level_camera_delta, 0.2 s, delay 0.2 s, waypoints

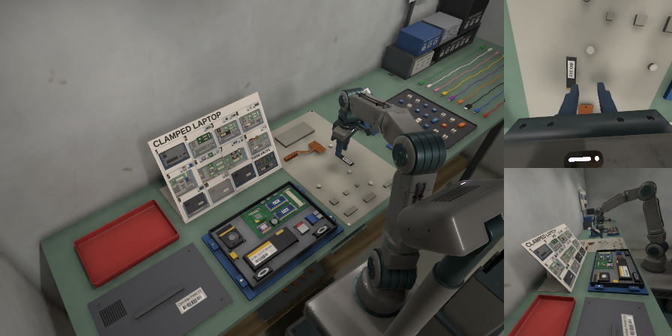R 311 908 935, 0 100 0, -66 0 -75, 31. Base. Camera 986, -1 73 68, 100 2 0

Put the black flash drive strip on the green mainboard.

R530528524500520500500 B500500500
